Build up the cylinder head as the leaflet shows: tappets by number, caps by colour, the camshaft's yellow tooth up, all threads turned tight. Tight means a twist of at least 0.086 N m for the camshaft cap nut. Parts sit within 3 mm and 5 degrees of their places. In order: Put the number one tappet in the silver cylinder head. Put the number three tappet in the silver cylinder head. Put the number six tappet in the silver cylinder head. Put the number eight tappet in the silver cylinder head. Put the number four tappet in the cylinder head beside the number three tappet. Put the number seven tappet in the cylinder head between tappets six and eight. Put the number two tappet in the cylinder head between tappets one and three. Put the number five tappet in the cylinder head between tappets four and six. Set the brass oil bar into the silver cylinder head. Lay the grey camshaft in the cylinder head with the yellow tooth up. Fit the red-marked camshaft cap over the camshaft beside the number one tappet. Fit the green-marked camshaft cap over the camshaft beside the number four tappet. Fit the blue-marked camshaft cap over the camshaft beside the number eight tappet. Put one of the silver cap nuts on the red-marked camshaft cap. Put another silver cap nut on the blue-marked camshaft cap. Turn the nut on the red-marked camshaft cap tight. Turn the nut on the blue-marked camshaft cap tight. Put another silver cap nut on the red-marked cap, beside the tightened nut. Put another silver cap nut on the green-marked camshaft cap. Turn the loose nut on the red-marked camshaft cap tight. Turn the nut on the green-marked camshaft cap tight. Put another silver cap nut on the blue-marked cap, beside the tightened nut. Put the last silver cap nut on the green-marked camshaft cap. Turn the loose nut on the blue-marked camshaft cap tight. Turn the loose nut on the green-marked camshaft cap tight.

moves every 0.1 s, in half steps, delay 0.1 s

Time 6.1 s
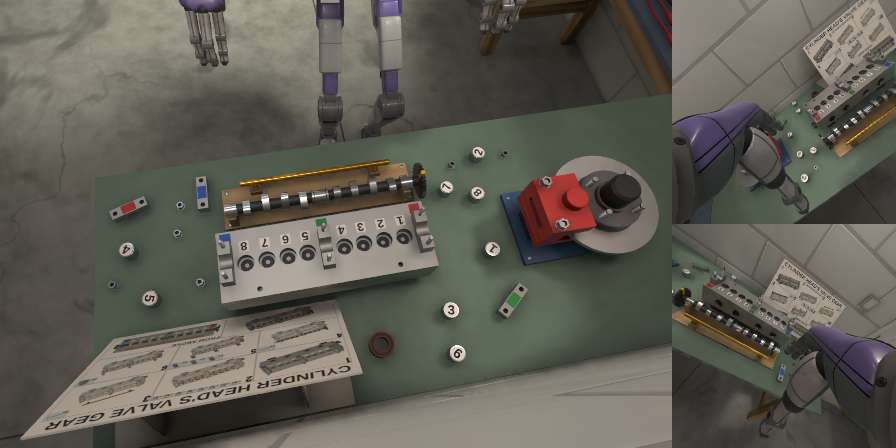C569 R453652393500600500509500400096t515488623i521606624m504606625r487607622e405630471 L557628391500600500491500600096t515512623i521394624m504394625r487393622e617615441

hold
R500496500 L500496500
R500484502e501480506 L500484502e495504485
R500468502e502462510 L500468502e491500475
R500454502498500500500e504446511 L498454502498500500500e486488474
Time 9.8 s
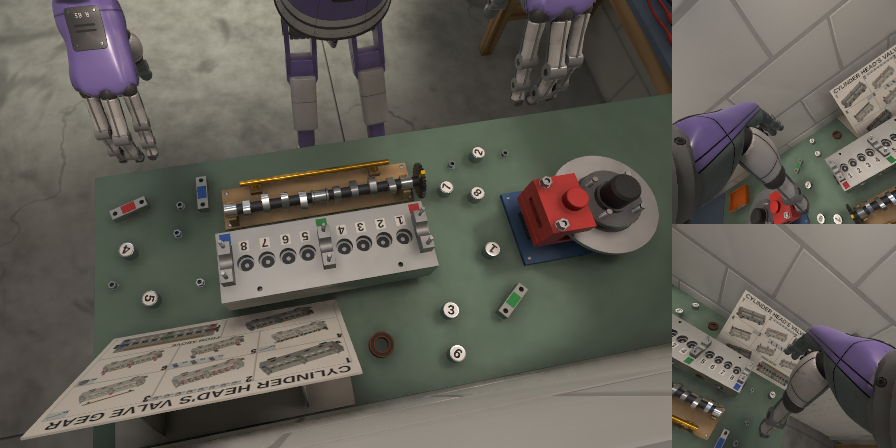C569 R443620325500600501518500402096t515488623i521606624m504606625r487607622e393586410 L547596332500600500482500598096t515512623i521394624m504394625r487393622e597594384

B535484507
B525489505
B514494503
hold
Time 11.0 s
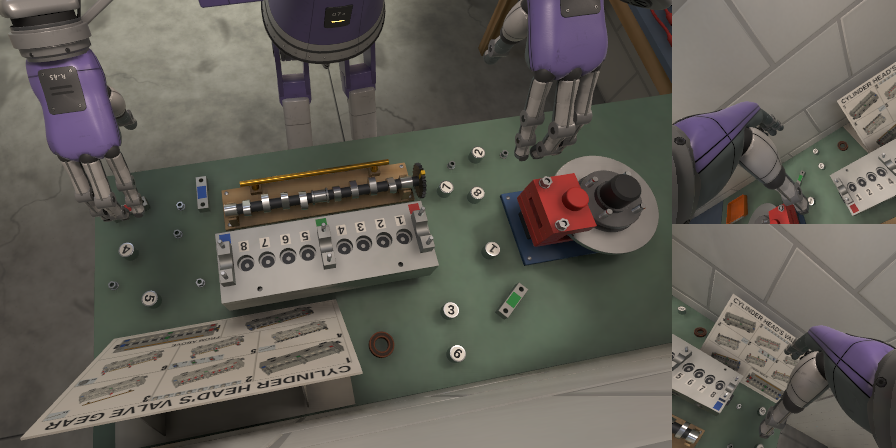C569 R442619310500600500520500402096t515488623i521606624m504606625r487607622e389586390 L546596319500600500480500598096t515512623i521394624m504394625r487393622e594594369

Li501500500r500507501
Li502500500m501500500r500533498
Lm502500500r502561474
Li502500500r502554453
Lr504528451
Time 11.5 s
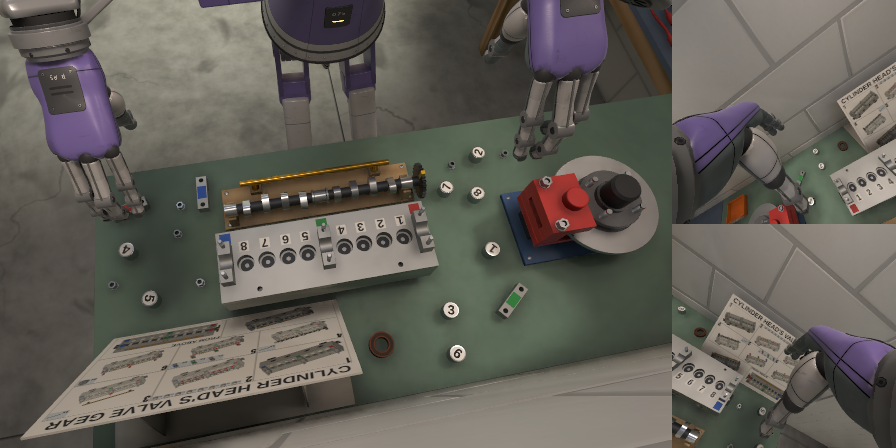C569 R442619310500600500520500402096t515488623i521606624m504606625r487607622e389586390 L546596318500600500480500598096t515512623i523395624m505394625r486432617e594594369

Lr501507474
hold
Lr500500495
L503514504500502500500t500495501i500508501m500505500e511506506
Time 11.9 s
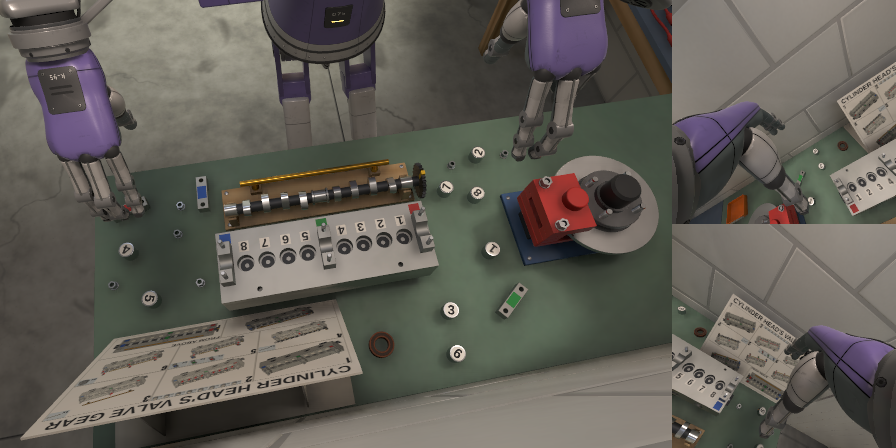C569 R442619310500600500520500402096t515488623i521606624m504606625r487607622e389586390 L546596319500600500480500598096t515512623i524395624m506394625r490461570e594594369

L507542513500510500500t500490501i500514501m500511500e535514521
L513572522500516500500t500489501i500514500m500512500e560520543
L517590531500520500500t500487500i500511500m500512500e571522559
L518602535500522502500t500488500i500512500m500512500e568540553
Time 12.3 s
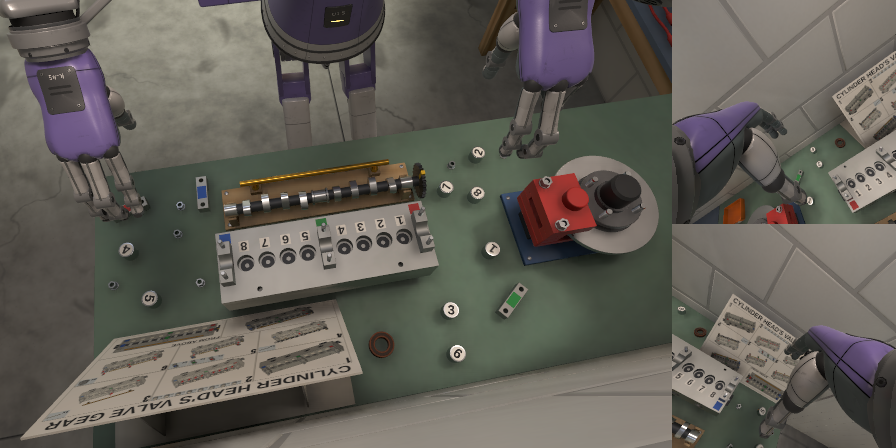C569 R442619310500600500520500402096t515488623i521606624m504606625r487607622e389586390 L547603321500600500486500599082t515503624i524408625m506404625r490460566e601596373

L518606535500522502500t500488500i500513500m500512500e559558547
L517608533502522500500t500487500i500505500m500512500
L517606533502524500500t500496500i500504500m500505500
L517604533500524500500t500497500i500502500m500505500
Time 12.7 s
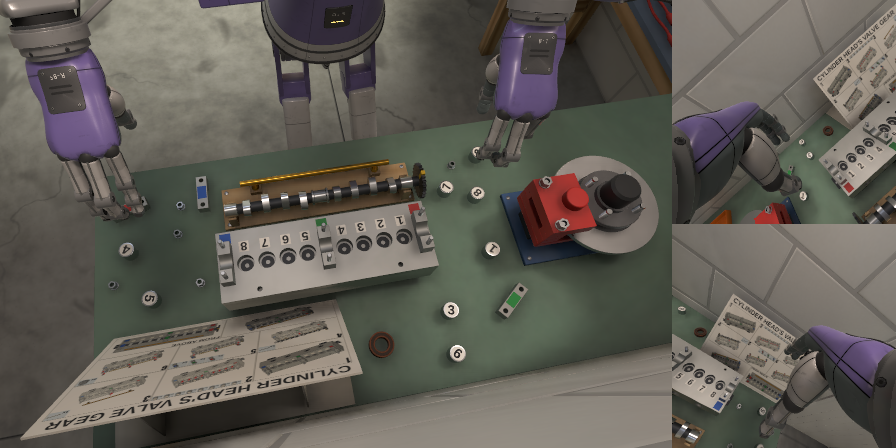C569 R442619310500600500520500402096t515488623i521606624m504606625r487607622e389586390 L551625328500600500502500600053t515488624i524422625m506419625r490460566e614607384

L518604535500522502500t500502500i500501500m501500500
L518606535500522502500t500490499i499504499m500505499r500500499
L517606533500524500500t500499500i500501500m500502500r501500500
L517604533500524500500t500494500i500503500m500503500
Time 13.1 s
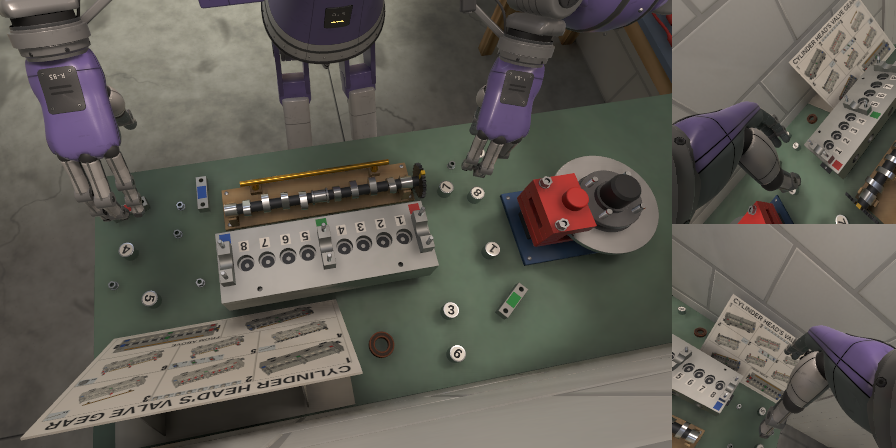C569 R442619310500600500520500402096t515488623i521606624m504606625r487607622e389586390 L554647335500600500518500598047t515484624i524424625m506423625r490460566e622620396

L518608535500524500500t500501500i500499500m500499500r500500501
L517604533500522500500t500501500i500499500m500499500
L517606533500522500500
L519606533500522500500
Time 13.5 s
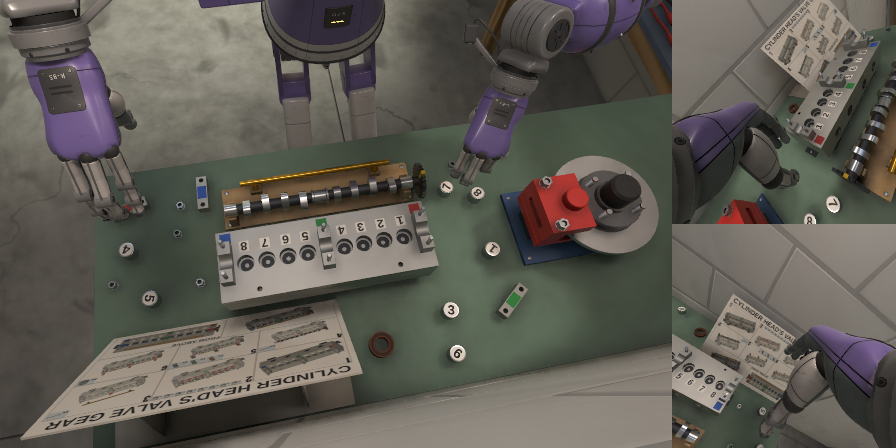C569 R442619310500600500520500402096t515488623i521606624m504606625r487607622e389586390 L558669342500600500535500594042t515482624i524425625m506424625r490460566e627628410

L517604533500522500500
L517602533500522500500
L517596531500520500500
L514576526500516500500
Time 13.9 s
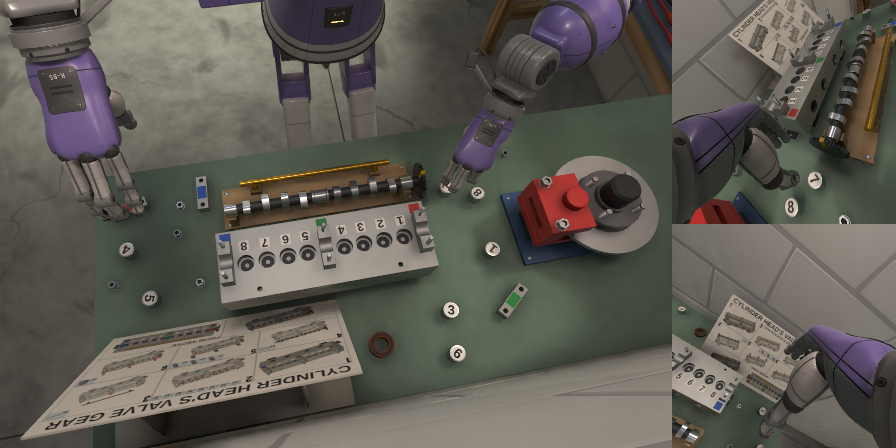C569 R442619310500600500520500402096t515488623i521606624m504606625r487607622e389586390 L561690349500600500549500587044t515483624i524424625m506424625r490460566e628632420

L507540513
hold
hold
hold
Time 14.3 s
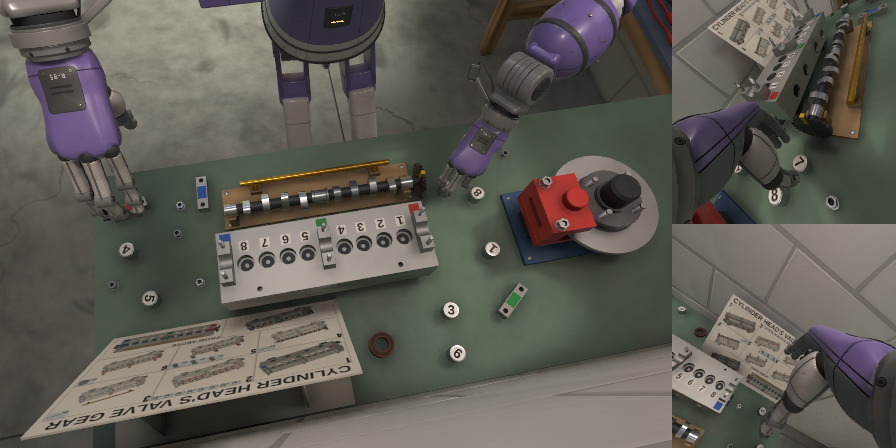C569 R442619310500600500520500402096t515488623i521606624m504606625r487607622e389586390 L563700352500600500555500583044t515483624i524424625m506424625r490460566e628634423

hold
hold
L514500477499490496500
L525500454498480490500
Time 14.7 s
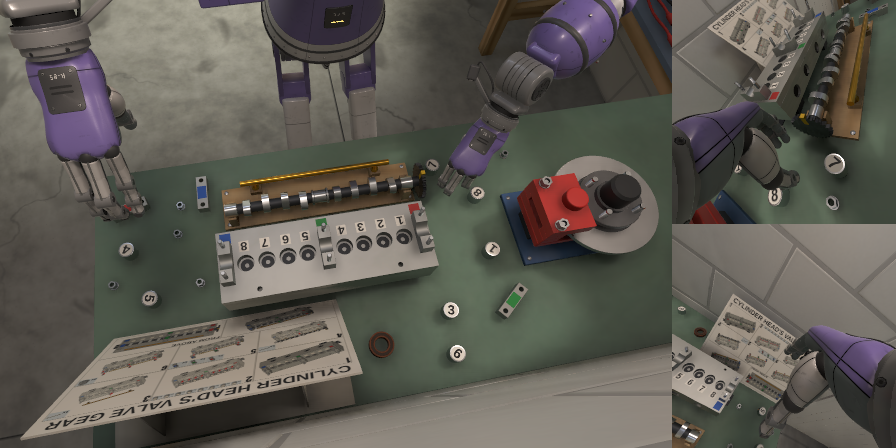C569 R442619310500600500520500402096t515488623i521606624m504606625r487607622e389586390 L563700352500600500555500583044t515483624i524424625m506424625r490460566e628634423

L534500438495474487500e494508460
L537500433495472485500
L539498433495470485500
L539500433495470487500
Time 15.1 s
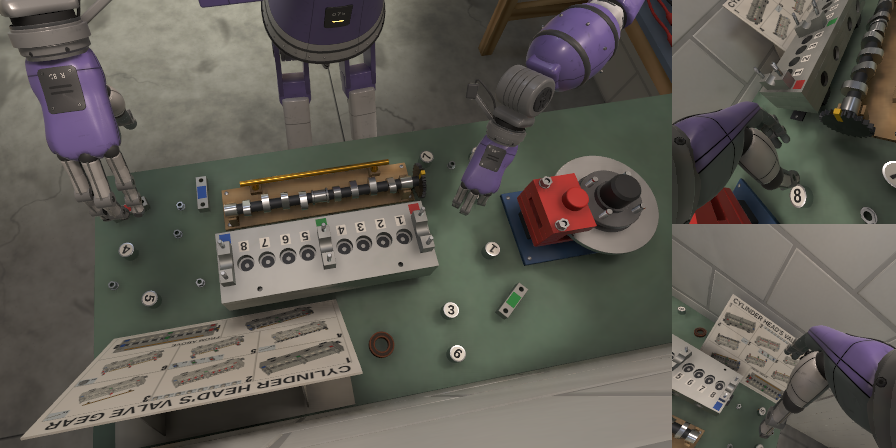C569 R442619310500600500520500402096t515488623i521606624m504606625r487607622e389586390 L570700340509600498541498591044t515483624i524424625m506424625r490460566e627636416

L539500431493470485500
L539500431495470485500
L535500433495470485500
L534500438495472487500
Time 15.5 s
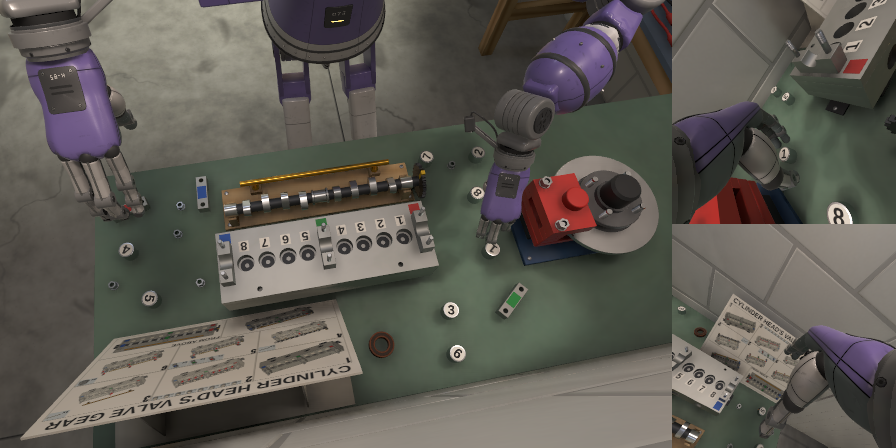C569 R442619310500600500520500402096t515488623i521606624m504606625r487607622e389586390 L578700326519598498520498598044t515483624i524424625m506424625r490460566e624640407

L520500461496482491500
L507500486
hold
hold
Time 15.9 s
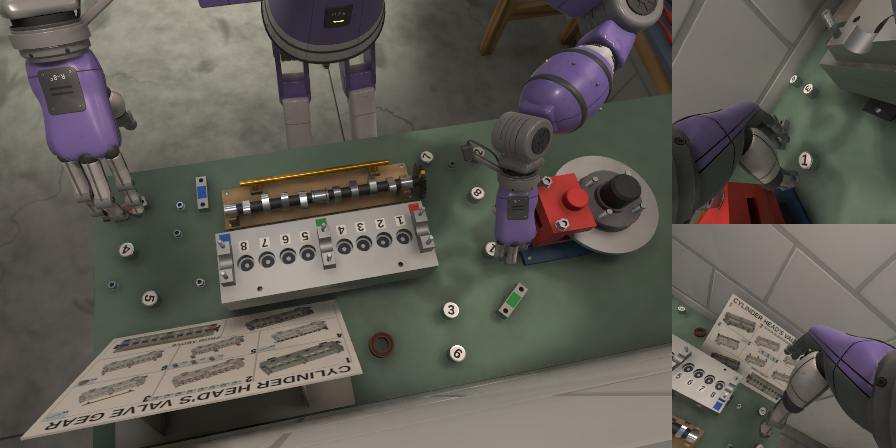C569 R442619310500600500520500402096t515488623i521606624m504606625r487607622e389586390 L583700318525597499506500600044t515483624i524424625m506424625r490460566e621642400

hold
hold
L500528498
L499552496
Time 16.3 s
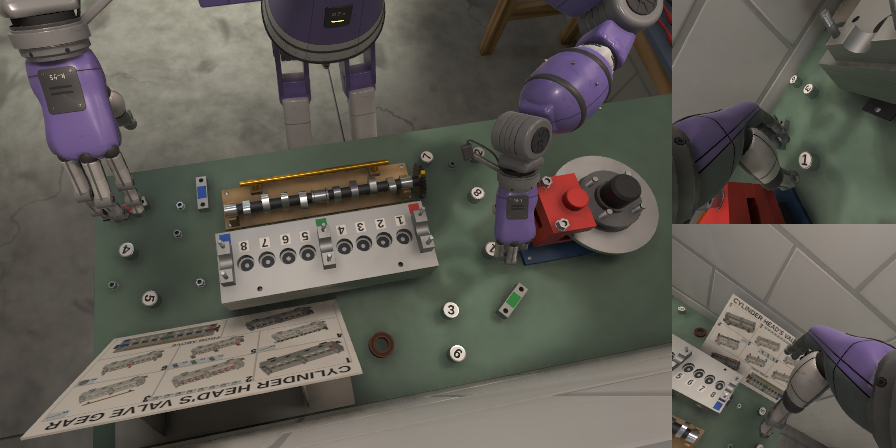C569 R442619310500600500520500402096t515488623i521606624m504606625r487607622e389586390 L583700318526597498507500600044t515483624i524424625m506424625r490460566e621642400

L500558498e492518493
L500544498
L500530498
L500518500
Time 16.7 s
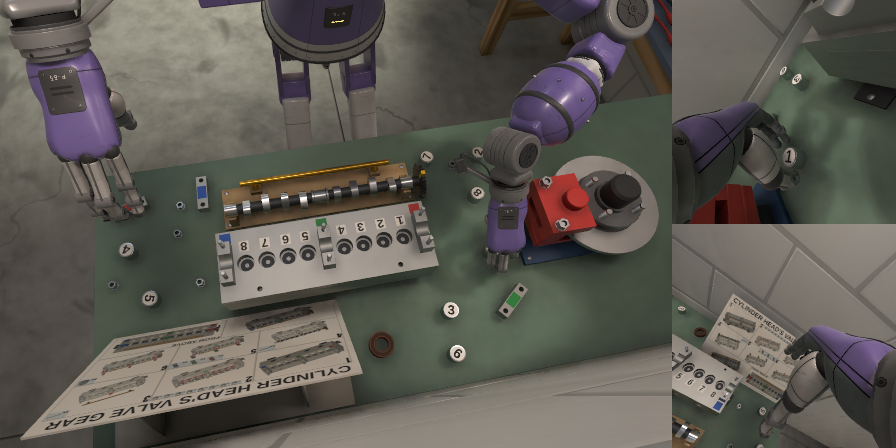C569 R442619310500600500520500402096t515488623i521606624m504606625r487607622e389586390 L583711317526597498507500600044t515483624i524424625m506424625r490460566e620646399

L500510500
hold
L500500500
Lt500497500i500502500m500502500
Lt500492500i500508500m500508500
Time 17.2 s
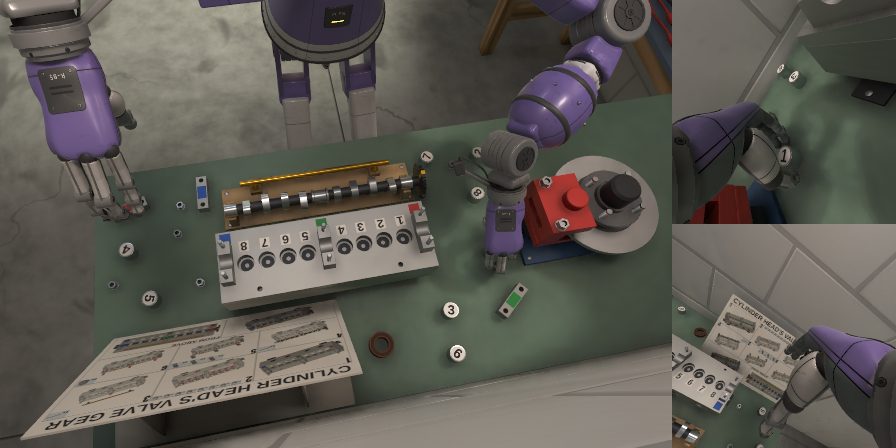C569 R442619310500600500520500402096t515488623i521606624m504606625r487607622e389586390 L583713317526597498507500600044t515483624i524424625m506424625r490460566e619647399

Lt500488500i500511500m500512500
Lt500489500i500511500m500511500
Lt500496499i500502499m500502499r500500499
Lt501490497i499504498m500502498r500500497
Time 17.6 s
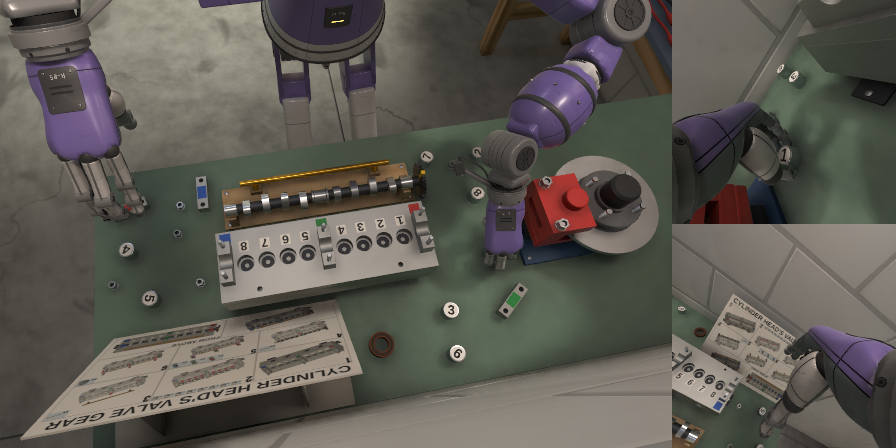C569 R442619310500600500520500402096t515488623i521606624m504606625r487607622e389586390 L583713317526597498507500600025t515474625i524433626m506434625r490460566e619647399

Lt502481494i499507498m500505497
Li499509497m500507497r500500497
Lt502482494i498512497m500509497r500500497
Lr500500497
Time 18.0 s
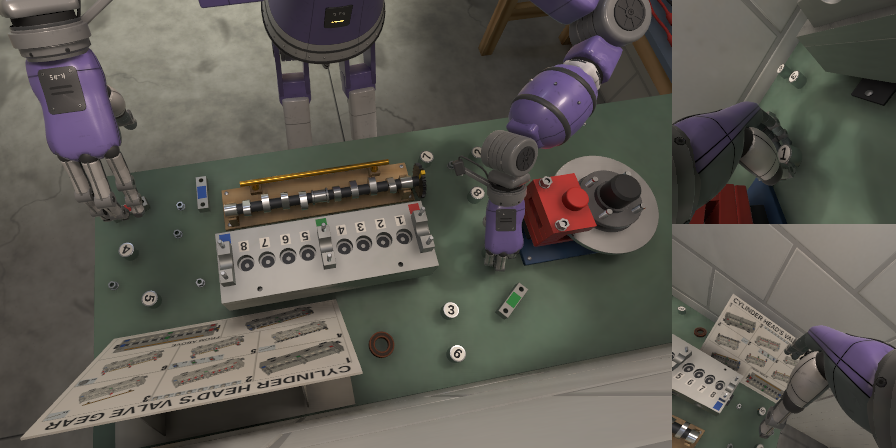C569 R442619310500600500520500402096t515488623i521606624m504606625r487607622e389586390 L583713317526597498507500600023t515471623i524432625m506434624r490460563e619647399

Lr500500497
Lt501485496i499510498m499507498r500499497
Lt501488497i499508498m500505498
Lr500499497
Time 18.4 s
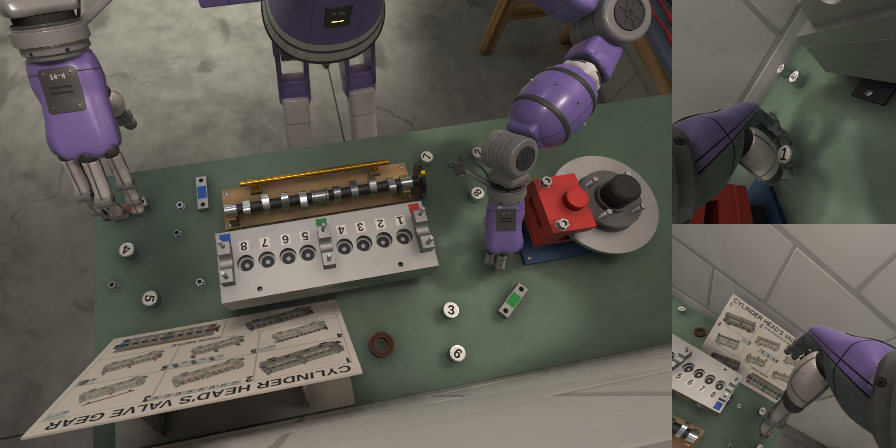C569 R442619310500600500520500402096t515488623i521606624m504606625r487607622e389586390 L583713317526597498507500600023t515471624i523433625m506435624r490459559e619647399

Rr500499500
Ri501500500m501500500r500480501 Lm500505499r500499498
Ri502500500m502500500r501448487
Ri502500500r502438457
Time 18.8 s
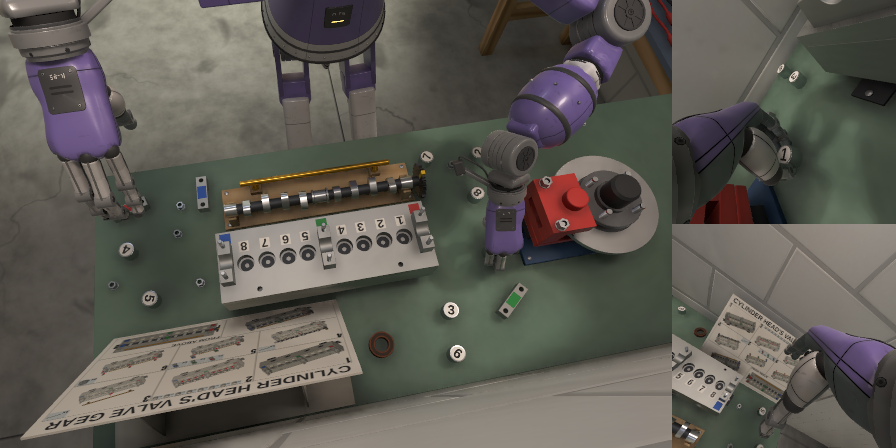C569 R442619310500600500520500402096t515488623i521606624m504606625r487601622e389586390 L583713317526597498507500600023t515472624i523433625m507435624r490458556e619647399

Rr502459447
hold
Rr501499487
Rr501500495
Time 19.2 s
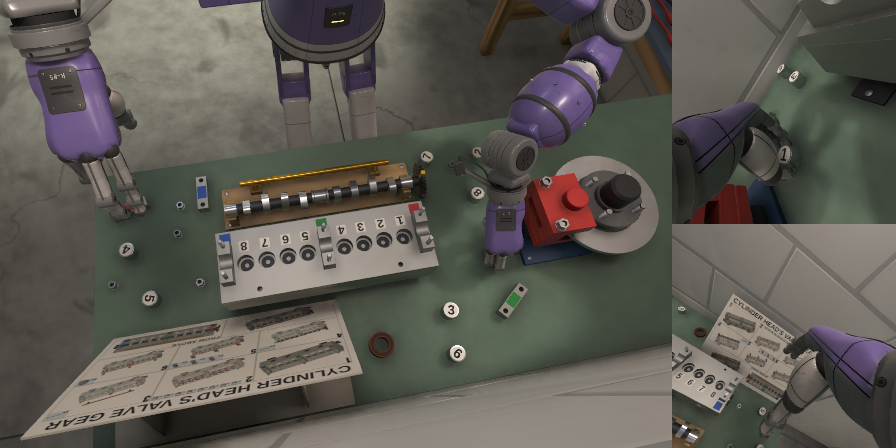C569 R442619310500600500520500402096t515488623i523606624m506606625r490540571e389586390 L583713317526597498507500600023t515472624i523433625m507435625r490458556e619647399

L500494500
L498468500
L492434500500502500500
L475410499500502502500
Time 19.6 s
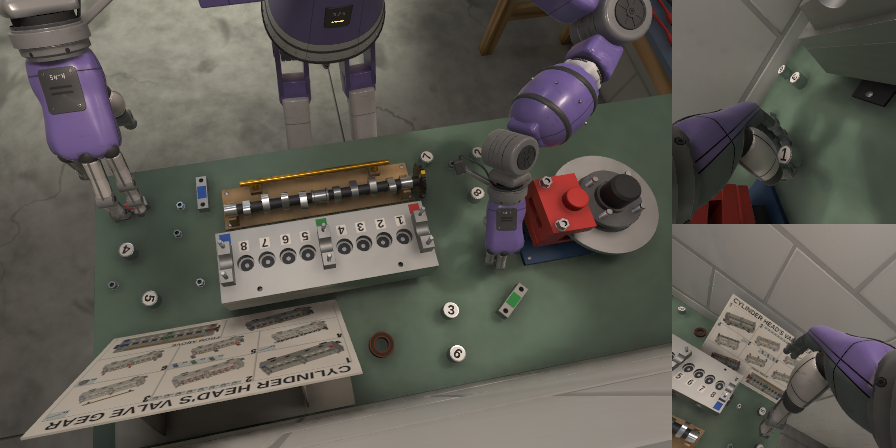C569 R442619310500600500520500402096t515488623i523606624m506606625r490540567e389586390 L583711317526597498507500600023t515472624i523433625m507435625r490458556e620646399

L459402500500502502500t502486496i499508498m499505498r500499500
L440402498500502502500t502484495i499509497m499506497e493470465
L428412499500504502500t502482495i499510497m499507497e484474452
L416422499t502481494i499511497m500508497e473480440
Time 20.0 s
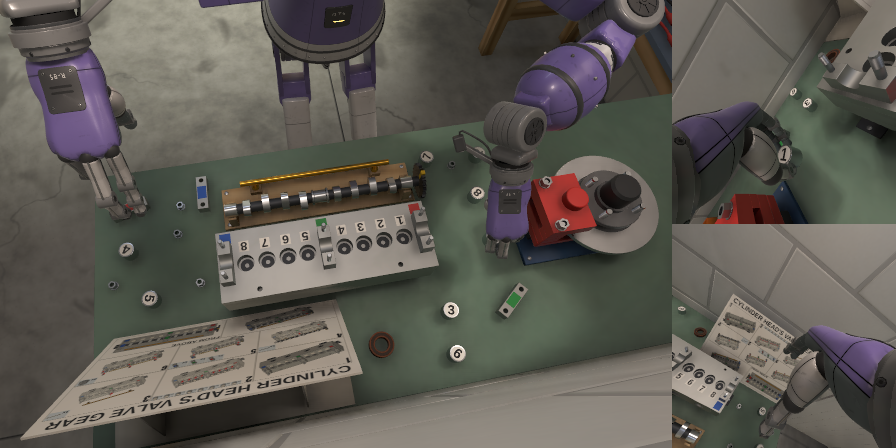C569 R442619310500600500520500402096t515488623i523606624m506606625r491540566e389586390 L575691317524597498508500600023t515472624i524433625m506435625r490457556e620640396

L408430501500504502500m500507497
L402444500
L398460499502502502500
L394486500502504502500
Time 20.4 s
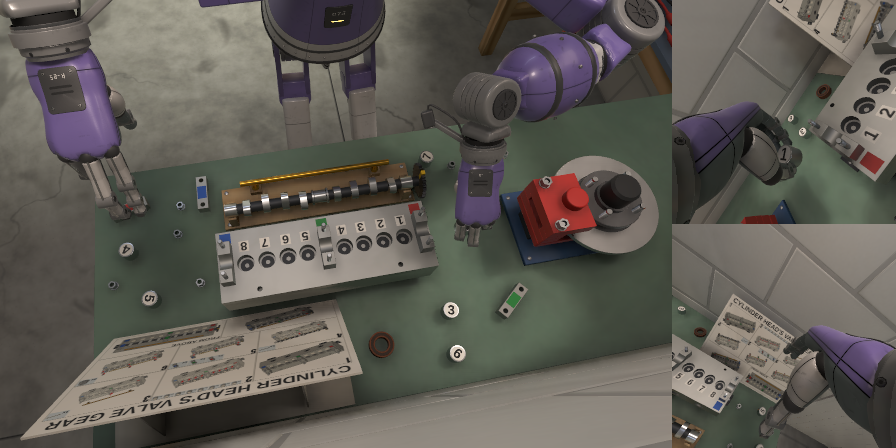C569 R442619310500600500520500402096t515488623i523606624m506606625r491540566e389586390 L557677317523597497511501599022t515471624i524433625m506435624r490457556e613637383

L402516500e436512438
L431554500
L465572499498502500500
L488558500
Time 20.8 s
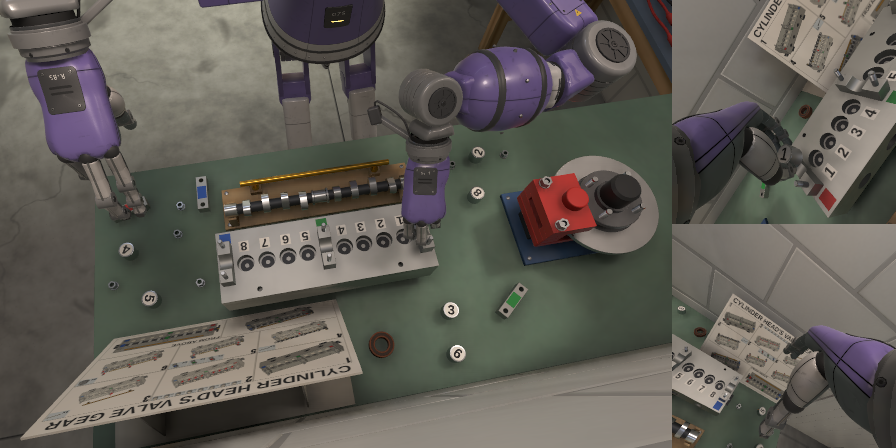C569 R442619310500600500520500402096t515488623i523606624m506606625r491540566e389586390 L537679317523597498512500599022t515471624i524433625m506435624r490457556e600640370

L498522500
hold
hold
L500500500
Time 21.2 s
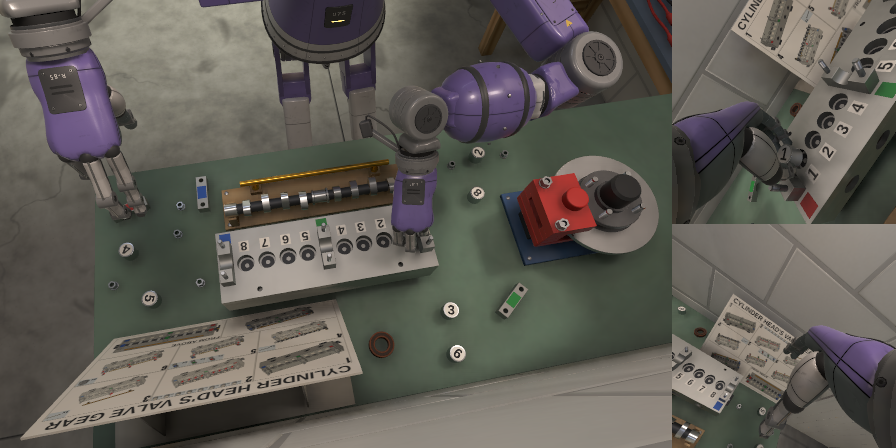C569 R442619310500600500520500402096t515488623i523606624m506606625r491540566e389586390 L536687317522597497513500599022t515471624i524433625m506435624r490457556e599644370

L498504502
L498508502
L498510502
L498510500
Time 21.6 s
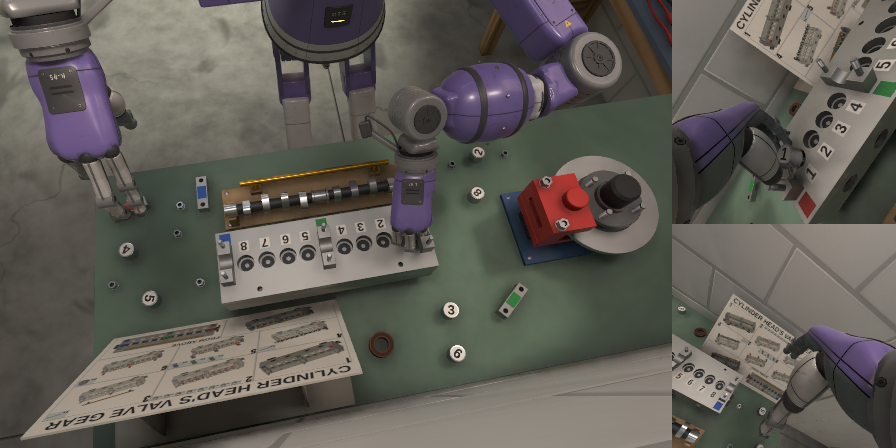C569 R442619310500600500520500402096t515488623i523606624m506606625r491540566e389586390 L536688318522597497513500599022t515471624i524433625m506435624r490457556e599645370

L500512500
L500512500
L500512500
L500514500
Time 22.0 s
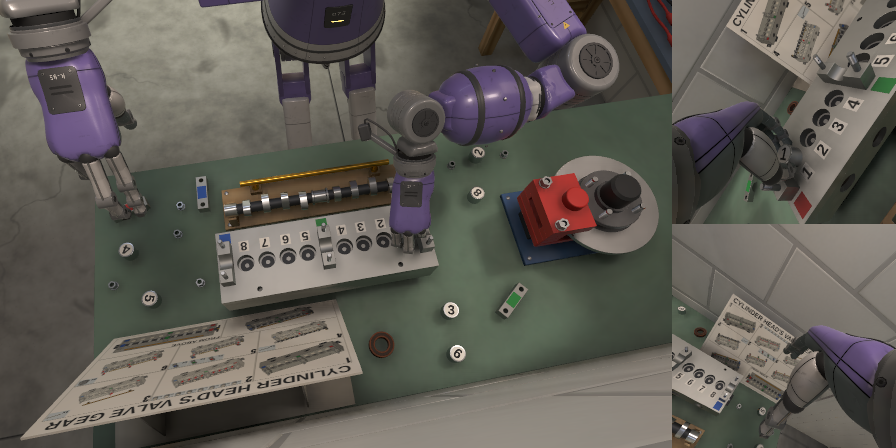C569 R442619310500600500520500402096t515488623i523606624m506606625r491540566e389586390 L536690318522597497513500599022t515471623i524433625m506435624r490457556e599646371

L500514500t503483495i498512497
L500498500
hold
hold
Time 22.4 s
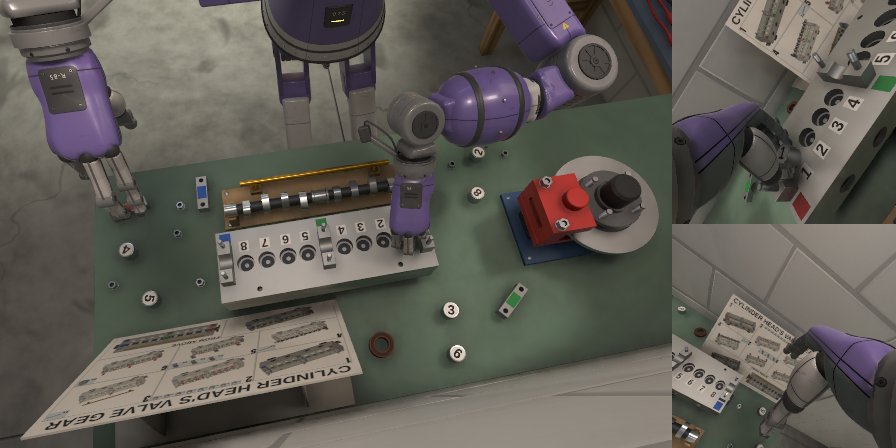C569 R442619310500600500520500402096t515488623i523606624m506606625r491540566e389586390 L536690317522597497513500599022t514471623i524433625m505435624r490457556e599646371

hold
hold
hold
L500488502
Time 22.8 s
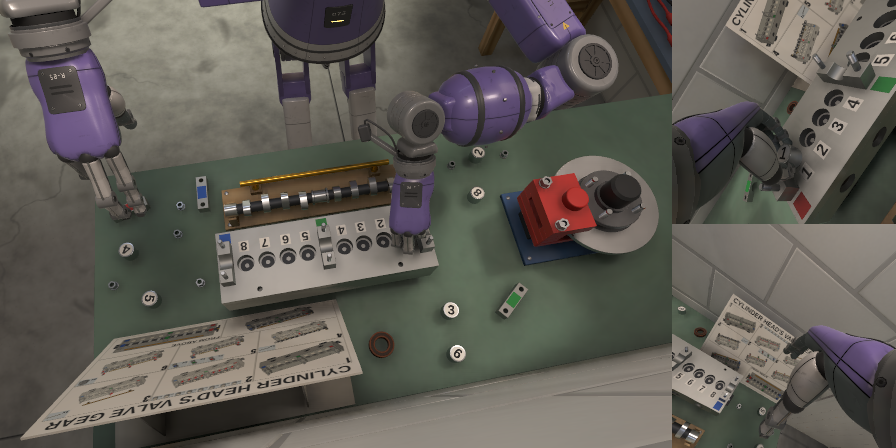C569 R442619310500600500520500402096t515488623i523606624m506606625r491540566e389586390 L536690317522597497513500599022t514471623i524433625m506435624r490457556e599646371

L500476502
L500478500
Lt504482495i497513496m501507498
hold
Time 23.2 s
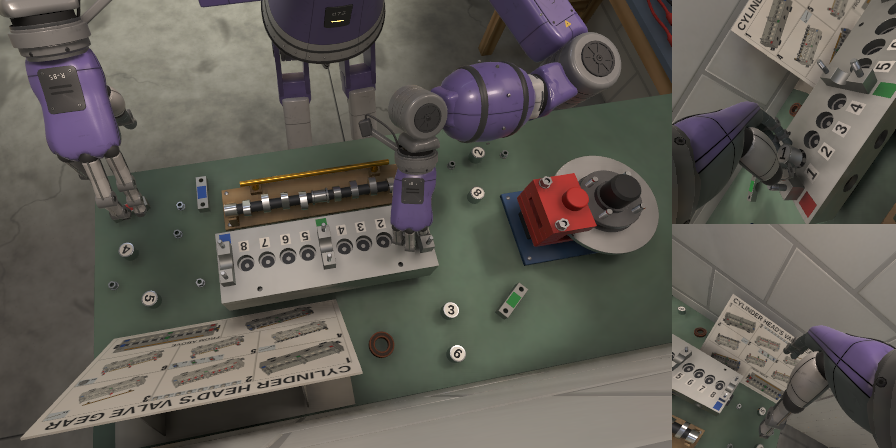C569 R442619310500600500520500402096t515488623i523606624m506606625r491540566e389586390 L536687318522597497513500599022t515471623i524433625m506435624r490457556e599645370

hold
L500502500
L500506498
L500512498
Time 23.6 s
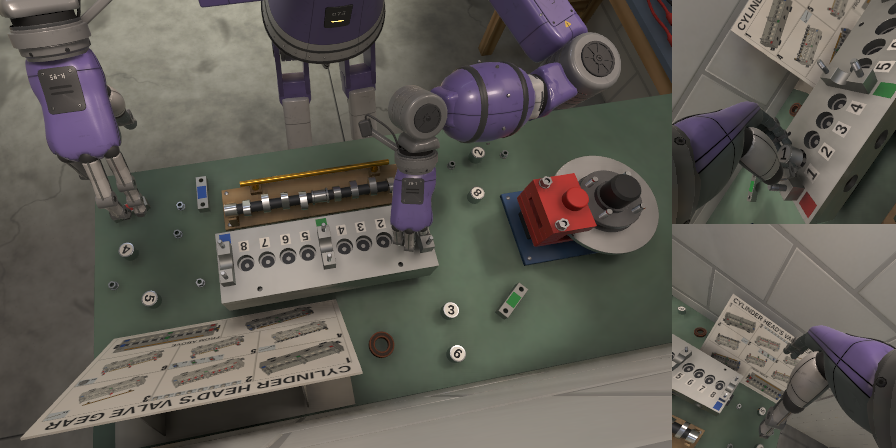C569 R442619310500600500520500402096t515488623i523606624m506606625r491540566e389586390 L536687318522597497513500599022t516472624i523433625m507436625r490457556e599645370

L500512498
L500512500
L500512500
L500512500
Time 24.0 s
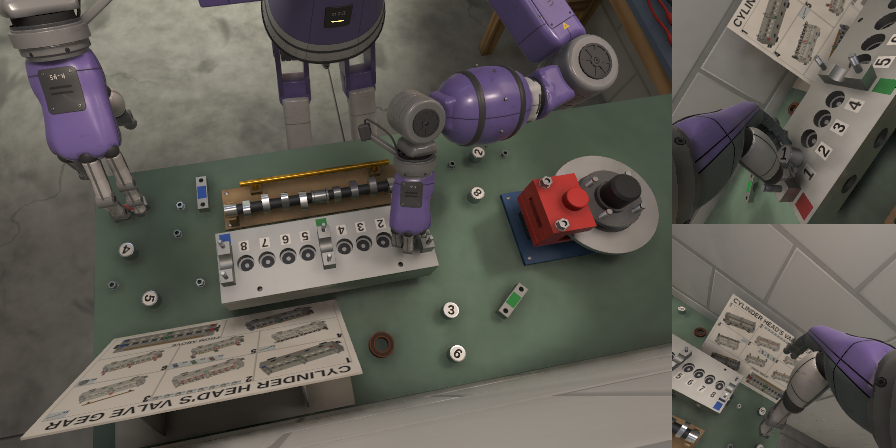C569 R442619310500600500520500402096t515488623i523606624m506606625r491540566e389586390 L536689317522597497513500599022t516472624i523433625m507436625r490457556e599646371

L500512500
L500514500
L500500500
hold
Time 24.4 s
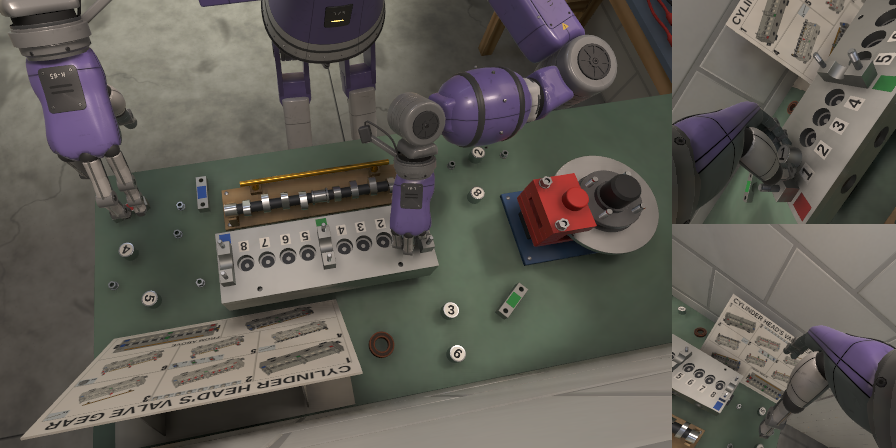C569 R442619310500600500520500402096t515488623i523606624m506606625r491540566e389586390 L536690317522597496513501599022t515472624i523434625m507435625r490457556e599647371

hold
L498500500t502481494i499512497m499506498
hold
hold
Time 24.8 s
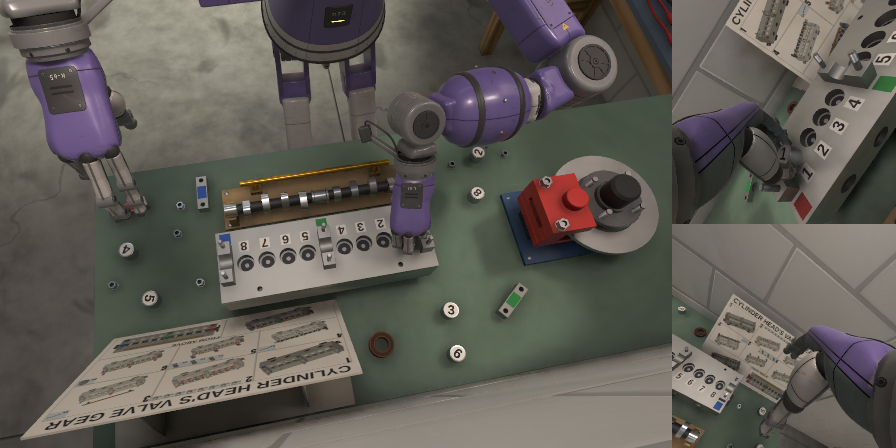C569 R442619310500600500520500402096t515488623i523606624m506606625r491540566e389586390 L536690317522597497513500599022t515472624i523434625m506436625r490457556e599647371

L498486500
L498476500
L500478500
hold
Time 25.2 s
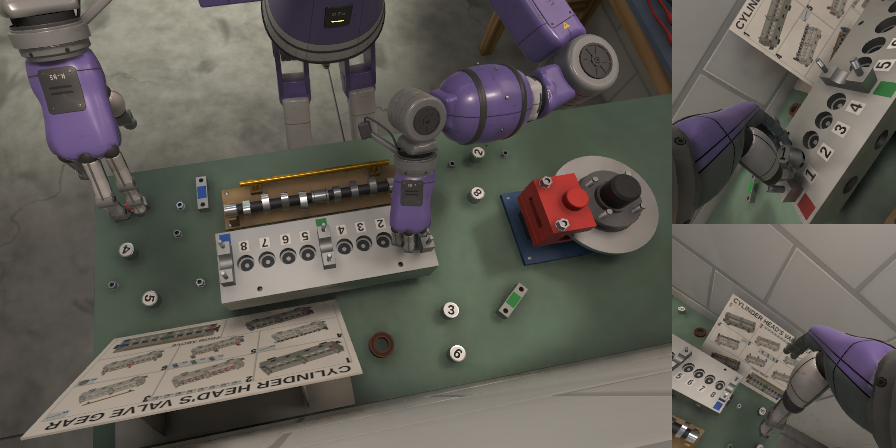C569 R442619310500600500520500402096t515488623i523606624m506606625r491540566e389586390 L535687317522597497513500599022t515472624i524434625m506436625r490457556e599646371

hold
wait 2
L502506498
L502510498
L502514498
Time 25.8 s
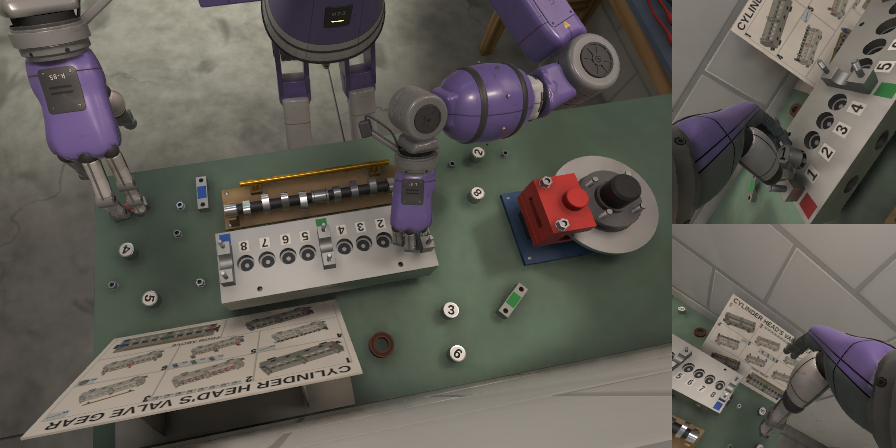C569 R442619310500600500520500402096t515488623i523606624m506606625r491540566e389586390 L536687317522597497513500599022t515472624i524434625m506436625r490457556e599646371

L502512500
L500512500
L500512500498500500500
L500512500
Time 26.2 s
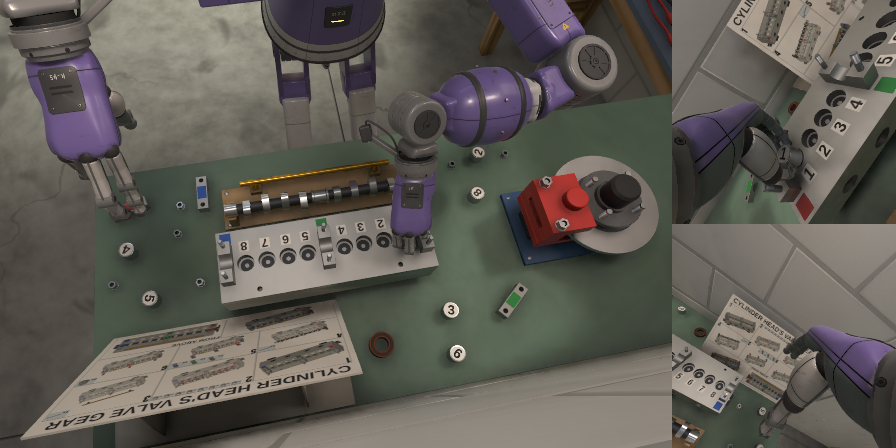C569 R442619310500600500520500402096t515488623i523606624m506606625r491540566e389586390 L536690317522597497513500599022t515472624i524434625m506436625r490457556e599647371

L500512502
hold
hold
hold
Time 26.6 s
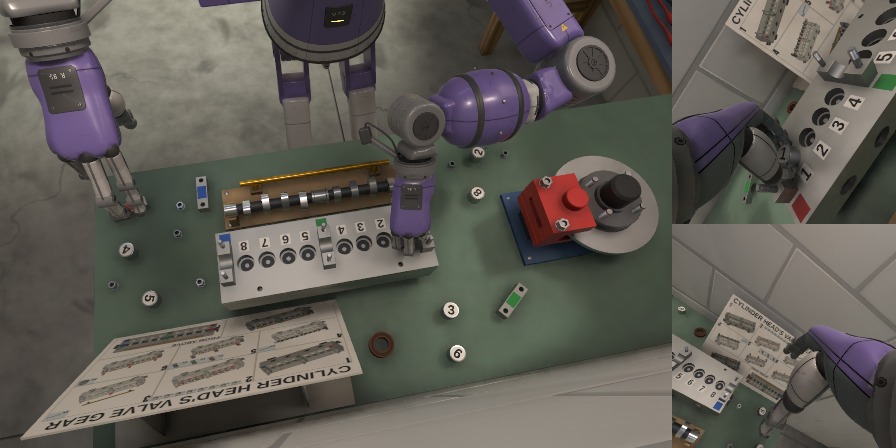C569 R442619310500600500520500402096t515488623i523606624m506606625r491540566e389586390 L536691317522597495513502599022t515472624i524434625m506436625r490457556e599648372

L500500500500500500500
hold
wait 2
Lt502489497i499508498m500503499
Lt500498500i500501500m500501500
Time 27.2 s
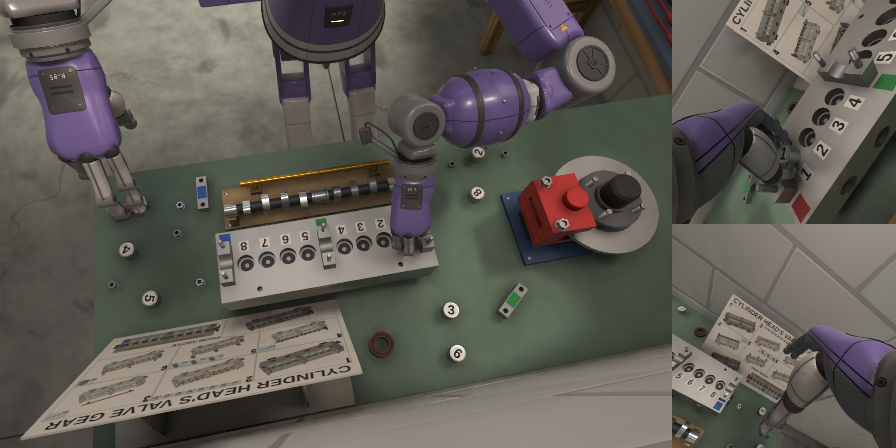C569 R442619310500600500520500402096t515488623i523606624m506606625r491540566e389586390 L536691317522597495513502599022t515472624i524434625m506436625r490457556e599648372

Lt500501500i500499500m500499500
Lt500501500i500498500m500498500
Lt500501500i500498500m500498500
Lt500502500i500497500m500497500
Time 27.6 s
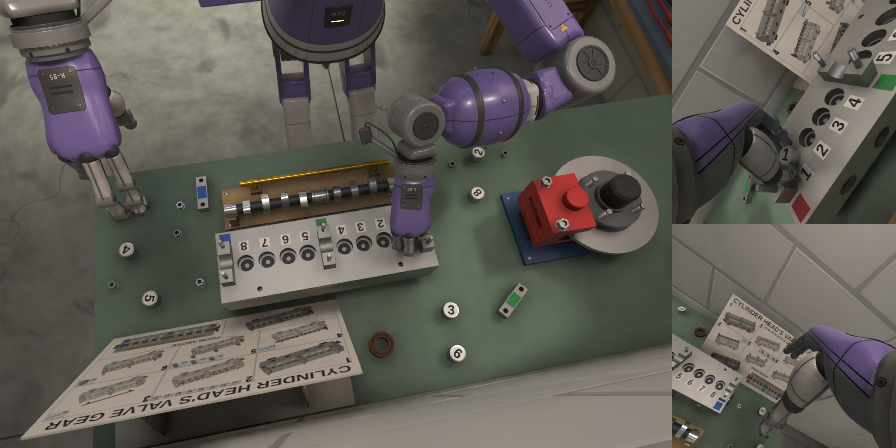C569 R442619310500600500520500402096t515488623i523606624m506606625r491540566e389586390 L536691317522597495513502599026t515474624i524432625m506434625r490457556e599648372

Lt500505500i500495500m500495500r500501503
Li500494500m500495500r500501505
Li500495500r500501505
Lr500501505
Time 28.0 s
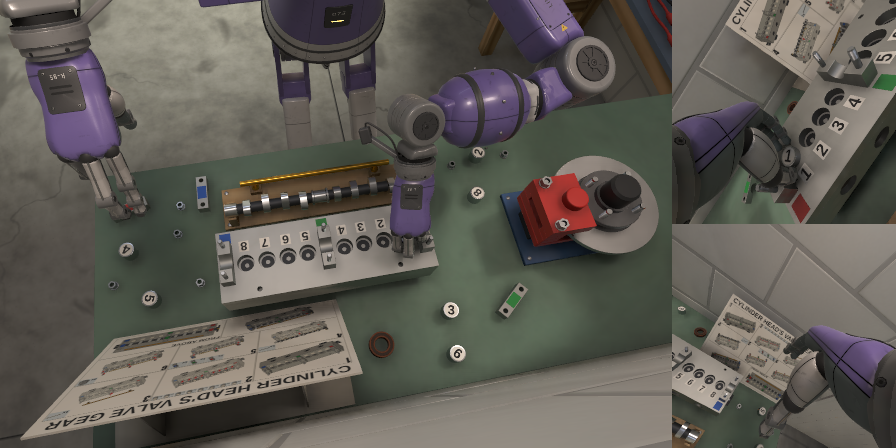C569 R442619310500600500520500402096t515488623i523606624m506606625r491540566e389586390 L536691317522597495513502599036t514478624i524427625m506429625r490458560e599648372

L500490500i500501500m501499500r500501504
L502462500502498502500r500502504
L510434490501494506500t501504500i500498500m500496500
L524420470502488510500i500498500
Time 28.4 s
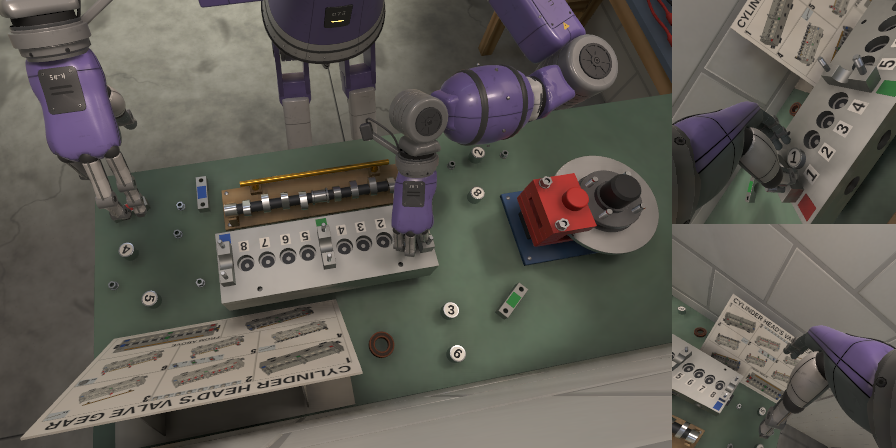C569 R442619310500600500520500402096t515488623i523606624m506606625r491540566e389586390 L536686317521598496512501599038t515479624i524426625m506427625r490460565e599647371

L544430446500484512500t500503500i500498500m500497500
L560462426500482512500e515474503
L567498419500482512500e512490508
L568528416499482513500e506506507
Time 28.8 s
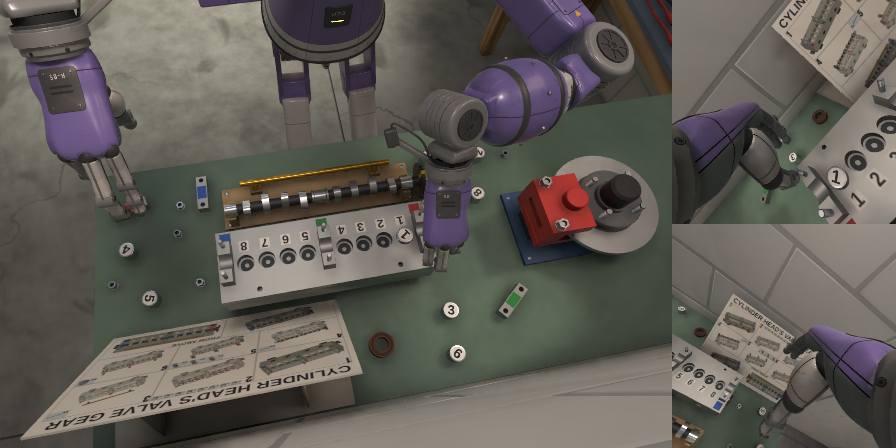C569 R442619310500600500520500402096t515488623i523606624m506606625r491540566e389586390 L545675305513599499501501600044t515483624i524424625m506424625r490460566e602641371

L562554426498482511500
L554576434498482511500
L540586449499484513500
L530598465498484511500
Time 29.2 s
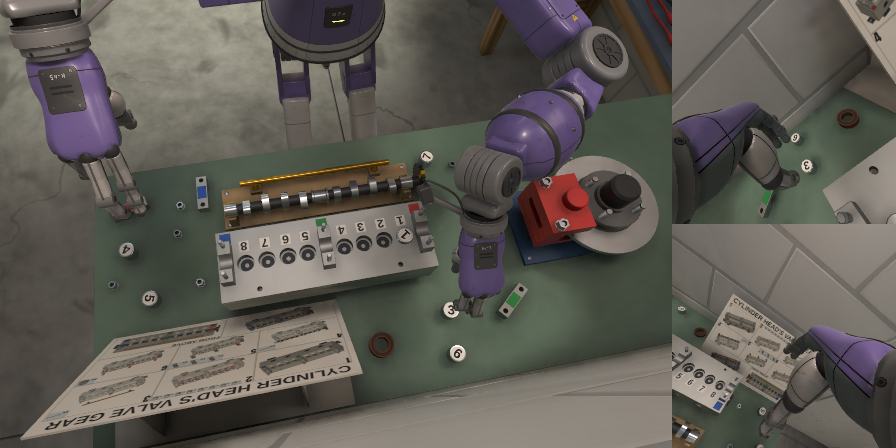C569 R442619310500600500520500402096t515488623i523606624m506606625r491540566e389586390 L557686290505600500488500599044t515483624i524424625m506424625r490460566e602644372

L517584482500488508500
L505550493499492504500
hold
hold
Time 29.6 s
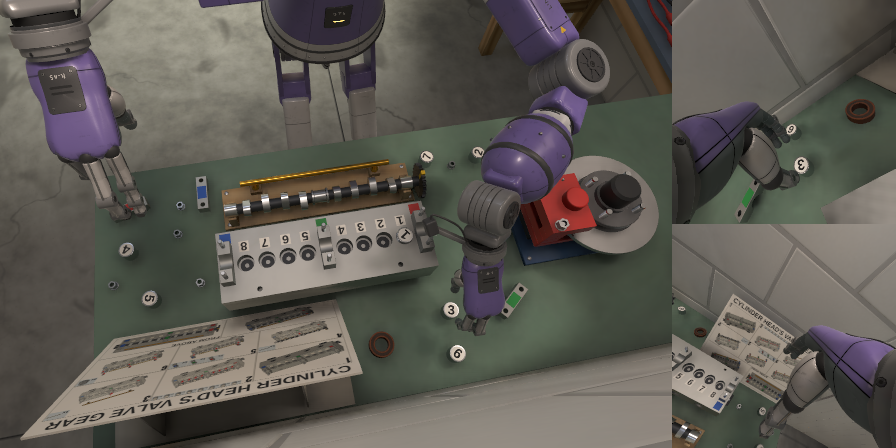C569 R442619310500600500520500402096t515488623i523606624m506606625r491540566e389586390 L560700286500600500481500598044t515483624i524424625m506424625r490460566e599651373

hold
L500528500e498506502
L500552500e493516504
L498560500e491522504
